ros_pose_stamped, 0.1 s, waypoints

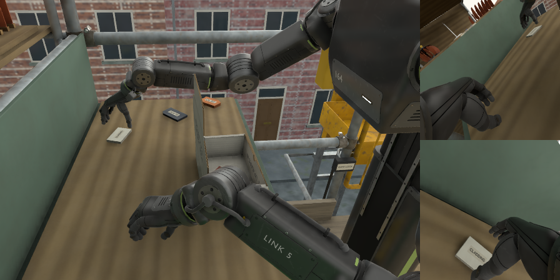R 688 -313 72, 5 4 -100, 95 -31 3, 74, tips 13 -4 104, 18 83 106, 4 83 105, -11 83 102, -24 82 89. L 540 151 98, 19 -8 -98, -90 38 -21, 26, tips 13 -20 104, 18 -59 105, 3 -59 105, -10 -59 102, -23 -61 91. Base. Camera 478 535 559, -9 -83 -56, -100 10 1
right_pose: {position: {x: 0.6877, y: -0.3130, z: 0.0724}, orientation: {x: -0.809, y: -0.588, z: -0.030, w: 0.001}}
right_gripper: {position: 0.0742}
right_thumb: {thumb_x: 0.0130, thumb_y: -0.0040, thumb_z: 0.1044}
right_index: {index_x: 0.0178, index_y: 0.0831, index_z: 0.1056}
right_middle: {middle_x: 0.0035, middle_y: 0.0825, middle_z: 0.1049}
right_ring: {ring_x: -0.0107, ring_y: 0.0830, ring_z: 0.1023}
right_little: {little_x: -0.0235, little_y: 0.0825, little_z: 0.0887}
left_pose: {position: {x: 0.5397, y: 0.1507, z: 0.0977}, orientation: {x: -0.551, y: 0.828, z: -0.088, w: 0.058}}
left_gripper: {position: 0.0263}
left_thumb: {thumb_x: 0.0127, thumb_y: -0.0198, thumb_z: 0.1043}
left_index: {index_x: 0.0175, index_y: -0.0588, index_z: 0.1051}
left_middle: {middle_x: 0.0034, middle_y: -0.0586, middle_z: 0.1054}
left_ring: {ring_x: -0.0103, ring_y: -0.0589, ring_z: 0.1021}
left_little: {little_x: -0.0227, little_y: -0.0610, little_z: 0.0914}
base: {forward: 0.0000, left: 0.0000, turn_left: 0.000}

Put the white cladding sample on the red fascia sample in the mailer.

right_pose: {position: {x: 0.6882, y: -0.3135, z: 0.0288}, orientation: {x: -0.811, y: -0.584, z: -0.030, w: 0.001}}
right_gripper: {position: 0.0740}
right_thumb: {thumb_x: 0.0130, thumb_y: -0.0039, thumb_z: 0.1044}
right_index: {index_x: 0.0177, index_y: 0.0825, index_z: 0.1056}
right_middle: {middle_x: 0.0036, middle_y: 0.0824, middle_z: 0.1058}
right_ring: {ring_x: -0.0107, ring_y: 0.0831, ring_z: 0.1023}
right_little: {little_x: -0.0237, little_y: 0.0828, little_z: 0.0885}
left_pose: {position: {x: 0.5398, y: 0.1504, z: 0.0976}, orientation: {x: -0.545, y: 0.832, z: -0.088, w: 0.059}}
left_gripper: {position: 0.0267}
left_thumb: {thumb_x: 0.0128, thumb_y: -0.0201, thumb_z: 0.1042}
left_index: {index_x: 0.0177, index_y: -0.0591, index_z: 0.1054}
left_middle: {middle_x: 0.0034, middle_y: -0.0579, middle_z: 0.1052}
left_ring: {ring_x: -0.0103, ring_y: -0.0580, ring_z: 0.1021}
left_little: {little_x: -0.0228, little_y: -0.0603, little_z: 0.0913}
base: {forward: -0.0004, left: 0.0001, turn_left: 0.000}
